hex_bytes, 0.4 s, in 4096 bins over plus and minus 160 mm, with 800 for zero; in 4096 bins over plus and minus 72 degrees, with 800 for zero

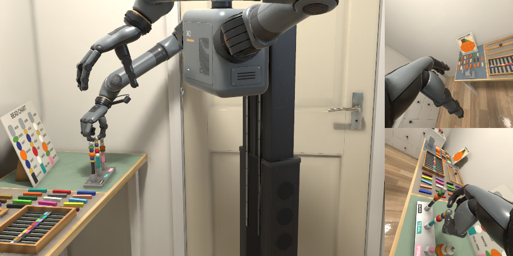R -375 488 1860, -3 100 -6, -62 -6 -78, 11, tips 17 27 108, 26 65 109, 6 44 75, -13 41 66. L -193 168 1155, -6 100 -1, 92 6 38, 96, tips 17 13 122, 29 -106 123, 6 -107 125, -18 -107 121. Base. Camera 639, -1 23 97, 100 2 0

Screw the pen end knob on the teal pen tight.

82C8178058148334E9E4F800800800800800800800800800800800800805802806800800800000800800800800800800800800800800800800800800800
